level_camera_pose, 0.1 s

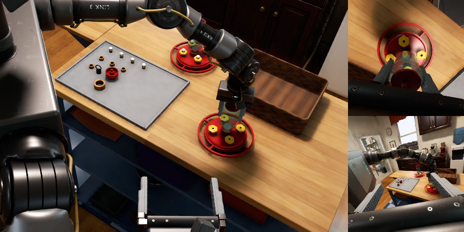R 54 608 386, -3 7 100, 100 1 3, 110. L 258 986 907, 0 100 0, -97 0 25, 57. Camera 1985, 5 74 67, 100 -7 0
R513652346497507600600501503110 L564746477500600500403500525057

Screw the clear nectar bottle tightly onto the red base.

R514652347497507600600501503110 L564750477500600500404500529047
